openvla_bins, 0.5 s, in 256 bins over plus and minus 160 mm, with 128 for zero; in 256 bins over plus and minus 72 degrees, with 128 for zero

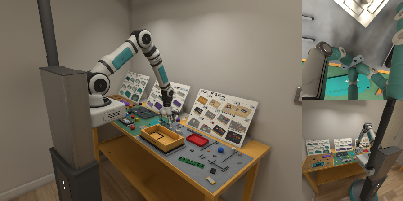R 110 178 1327, -1 95 31, -100 -3 7, 13, tips 0 -14 133, 103 -33 138, 8 12 132, -8 12 133, -103 -34 137. Base. Camera 1465, 1 -95 -31

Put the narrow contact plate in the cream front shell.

119 108 124 128 125 127 16 128 128 128 128 128 128 128 128 128 128 128 128 128 128 128 128 128 128
